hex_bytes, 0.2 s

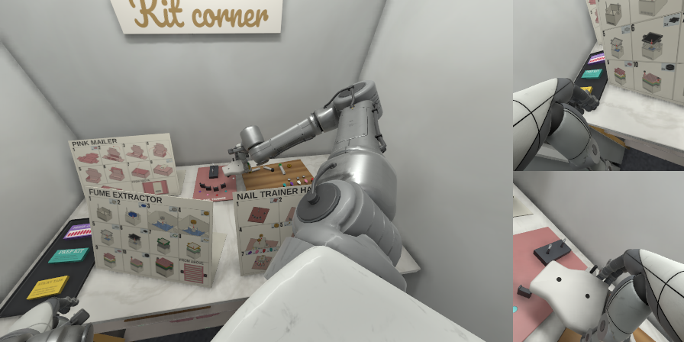R -71 534 651, 0 100 -1, -37 1 93, 82, tips 11 2 134, 25 100 136, 7 100 135, -11 47 60. L -412 527 58, 0 100 0, 80 0 -61, 104, tips 9 10 133, 25 -112 135, 6 -113 135, -11 -113 131. Base. Head -53 41. Camera 660, 0 66 75, 100 0 0

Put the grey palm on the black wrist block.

87B8468008048009745B5800800800800800800800800800800800800800800800800800800000800800800800800800800800800800800800800800800800800
